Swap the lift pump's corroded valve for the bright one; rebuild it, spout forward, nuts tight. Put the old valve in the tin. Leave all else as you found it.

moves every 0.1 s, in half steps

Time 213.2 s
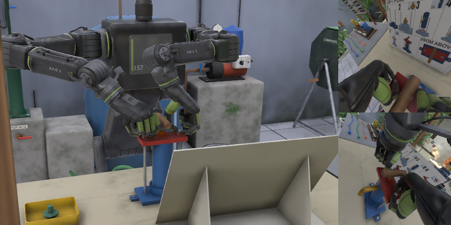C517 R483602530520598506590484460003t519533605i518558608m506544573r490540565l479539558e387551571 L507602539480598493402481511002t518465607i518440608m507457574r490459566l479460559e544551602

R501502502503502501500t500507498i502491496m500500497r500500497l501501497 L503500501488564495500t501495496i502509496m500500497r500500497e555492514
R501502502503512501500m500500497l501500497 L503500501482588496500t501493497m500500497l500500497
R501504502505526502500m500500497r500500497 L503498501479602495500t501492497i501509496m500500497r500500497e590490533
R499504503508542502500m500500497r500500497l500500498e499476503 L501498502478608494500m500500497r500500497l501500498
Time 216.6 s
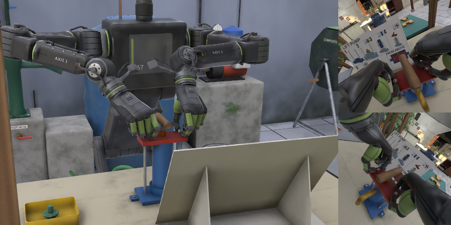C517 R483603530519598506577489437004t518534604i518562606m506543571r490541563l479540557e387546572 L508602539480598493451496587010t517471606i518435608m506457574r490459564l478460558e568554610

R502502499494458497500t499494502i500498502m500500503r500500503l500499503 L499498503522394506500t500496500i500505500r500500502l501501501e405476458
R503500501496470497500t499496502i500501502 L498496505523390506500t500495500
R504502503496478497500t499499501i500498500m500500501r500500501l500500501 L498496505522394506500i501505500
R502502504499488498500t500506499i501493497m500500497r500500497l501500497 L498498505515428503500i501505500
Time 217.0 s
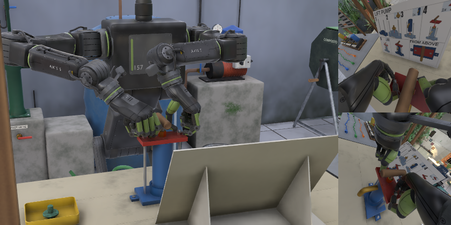C517 R483603530520598506589485457005t518533604i518562608m506543573r490540566l479539559e387549571 L507602539480598493408484535005t517468606i518439608m506457574r490460566l479461559e548552602

Ri501492496r500500497l501500497 L500498504507466501500i501505500
Rt500506498i501493497m500500497r500500497l501501497 L500498504503490501500t500499500i500500499
Rt500506498i501493497m500500497r500500497 L500500504500502500500t500502500i500502499
Rm500500497l500500498 L499500503495528498500t500498498i500505497m500500499r500500499l500500499
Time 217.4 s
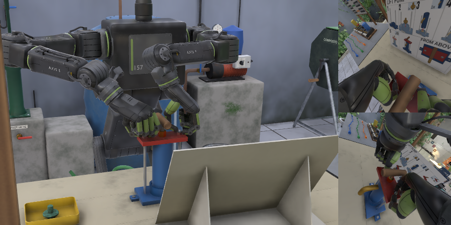C517 R483603530520598506590484460002t518535604i518560607m506543569r490540561l479540555e387550571 L507602539481598493402482512002t517466606i518440608m506457574r490460566l479461559e544552602

Rm500500497r500500497l500500498 L501498502489558497500t501495497i501508496m501500497r500500497l501500497e550490512
R502502504503510501500t500506498m500500497l500500498 L503498501484584495500t501493496i502509495
R501502502505522502500 L503498501479602495500t501493497i502510495m500500497r500500497
R501502502509538504500m500501498r500501498l500501498e505470502 L503498501478610494500m500500497r500500497l501500497e595500537
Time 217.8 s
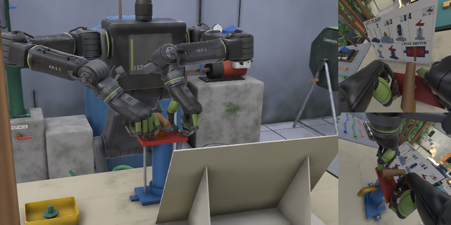C517 R483603530520598506587485454001t518535605i518560607m506543565r490540559l479540553e387549572 L508602538481598493424489564002t517466605i519442608m507457571r490460563l479461557e559551606

R501502502511552503500 L501498502478608494500m500500497
R501502502513560502500e508484498 L501498502481594494500m500500497r500500497
R501502502514566504500t500507497i501492496m500501499r500501499l500501499e510506493 L501500502485576497500m500500497r500499497l500500498
R500500500514570504500 L499500503487566498500
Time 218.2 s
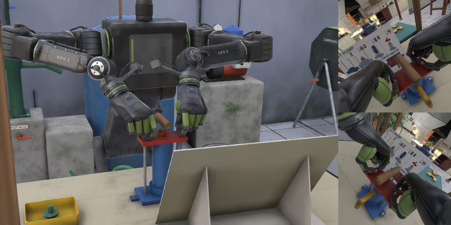C517 R483603530520598506567491426002t518535605i518559607m506544564r490541557l478541551e388545572 L508601538481598493477503597001t517466606i518442608m507457567r490460560l480461554e574553614

R500500500515582503500 L499500503487566498500t501493497m500500497r500499497l500499498e533512523
R500500500516594505500t500508497i501492497m500500499r499501499 L499500503486566496500
R500498500519604506500e580476471 L499500503489558497500
R498498501522610506500 L499500503492548498500m500499498r500499499l500499499
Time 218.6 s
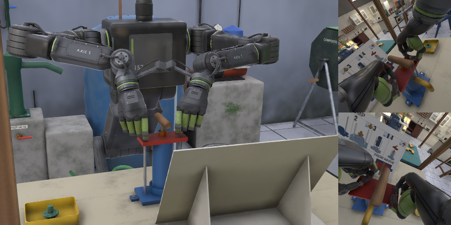C517 R483603530520598506503506400002t518534606i518558607m506545563r490542556l478542551e399542567 L508601538481598493529512595001t517465605i518442608m507457564r490459557l479460552e580555618

R499498503522614506500e604480474 L499500503493534499500
R502498504520614507500 L498500501495524498500
R502498504514588506500 L499500503497514499500m500499500r499499499l500499500
R502500504509546504500t502509495i501494497r500501500
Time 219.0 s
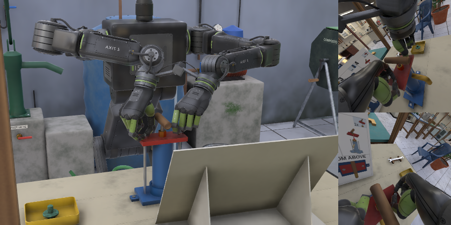C517 R483603530520598506439517423002t517534606i518558607m506545562r490542556l478542551e417540563 L508601538481598493547515587002t518465605i518442608m507455563r490458557l479459551e581557619

R500500504505518502500 L499500503500502500500
hold
hold
R497500504500498500500t502507496i501496498 L496500502500496500500t500495498i501507496
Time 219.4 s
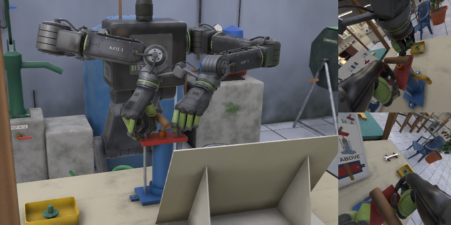C517 R483603530520598506429519432003t517534606i518558607m506545562r490543556l478542551e419540562 L508601538481598493548516586002t518465605i518442609m506455563r490457556l478459551e581558619

R494500506497490499500t500502499i500499500 L496500502500492500500t500499499i500502499
R493500504492460498500t500499500i500501500e464496506 Lt500501500i500499500
R496500502488426495500t499496501i499504500e436498512 Lt500504502i499496500
R498500501484404495500t499495501i499505500 Lt500506501i499495500
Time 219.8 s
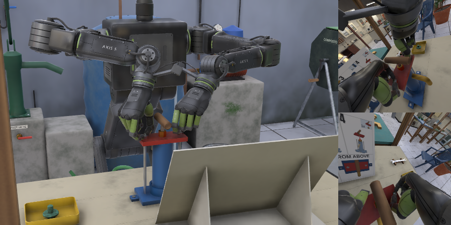C517 R483603530520598506446516418003t517534606i518559607m506545562r490543556l478542551e411539564 L508601538481598493545515588003t517466605i518441608m506455563r490457556l478459551e580557619

R498500501481398494500 Lt500503500
R500500500481394494500t500499500e412522527 Li500497500m500501502r500501502l500501502
R503500501481396494500 L501498502501496502500m500501503
R503500501483406493500e443516524 L502498504505472502500m500501506r500501504e495508496
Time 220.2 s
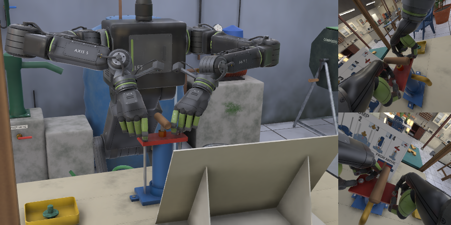C517 R482603530519598507518503402009t517530606i518563607m506545562r490543556l478542551e394544569 L507602538481598493545515588009t517470606i518436608m506455564r490458557l478459552e580558618

R501502502486418494500t499500500 L502498504511448503500m500500506r500500504l500500502e489524492
R501502502486426496500 L501498502514436504500t500501501m500500506r500500504l501502503
R501504502488432495500t498499500 L501498502514434504500i500500499m500500505r500500504l501502503
R502502499488436495500t498498501 L501498502511436503500r500500502l501502503
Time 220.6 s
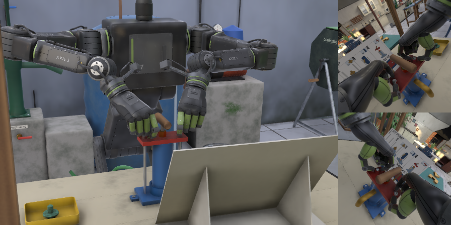C517 R483603530519598507574490433008t517531605i518563607m506545562r490543556l478542551e388546572 L507602538480598494503507600009t517470606i518435608m506456572r490459562l478461556e577560616

R502502499488438495500t499500502i500498501m500499505r500498505l500498504e498546496 L502498504511438503500t500498500i500503499m500500503r500501504l500500504
R503502501493454495500t500503502i500496501m500499512r500497510l501497509 L502498504510454501500t500495500i500505500
R501504502498476496500i501495500l501498508 L501498502504476500500
R503504501499492498500t500503501i501495500 L501496502i501505500
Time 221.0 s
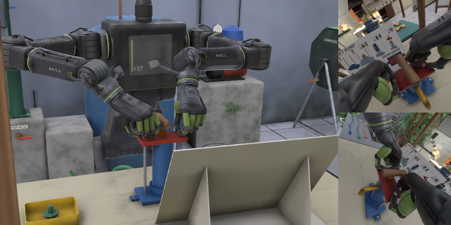C517 R483602530520598506591484462003t518534605i518560608m507543572r490540565l479539558e387552571 L507602538481598493470501595004t518467606i518439608m507456574r490460566l478461559e572559612

Ri500499500 Li501505500
R502504504502502499500t500502499i500495497 L502500504500502500500t500502499i500501499
R501504502503504501500t501510495i502489493m500500497r500500497l500501498 L501500502500504500500t501495496i501508495m500500498r500500498l501500499
R501504502503512501500t502516491i504482488l501500497 L501500502497514499500t502487492i503514491m500500497r500500497l501499497
